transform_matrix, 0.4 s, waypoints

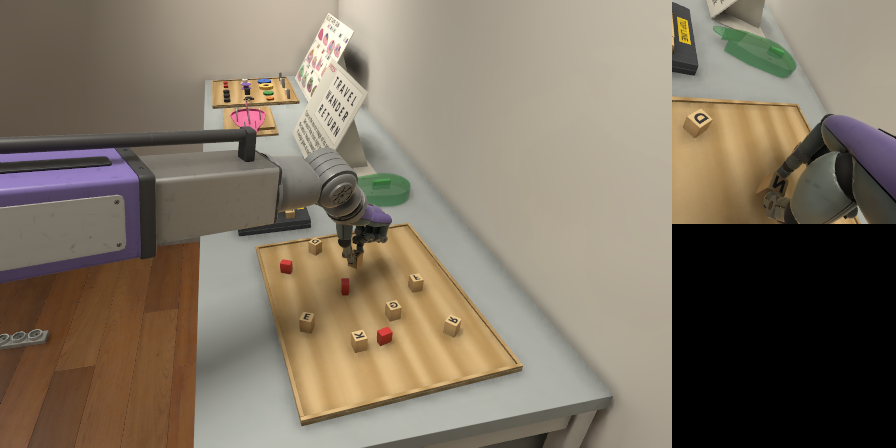R 751 85 887, 0 0 -100, 92 38 0, 1, tips 15 32 122, 16 63 122, 7 32 76, -8 29 69, -17 31 61. Base. Camera 329 -473 1385, 47 70 -53, 83 -55 1
matrix: -0.380 0.925 0.003 0.751 0.925 0.380 0.001 0.085 0.000 0.004 -1.000 0.887; gripper: 0.001; thumb: 0.015 0.032 0.122; index: 0.016 0.063 0.122; middle: 0.007 0.032 0.076; ring: -0.008 0.029 0.069; little: -0.017 0.031 0.061
base: 0.000 0.000 0.000

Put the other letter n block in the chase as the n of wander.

matrix: -0.124 0.989 0.079 0.739 0.992 0.124 0.006 0.187 -0.004 0.080 -0.997 0.911; gripper: 0.000; thumb: 0.016 0.039 0.120; index: 0.016 0.057 0.121; middle: 0.007 0.033 0.073; ring: -0.008 0.028 0.066; little: -0.017 0.031 0.059
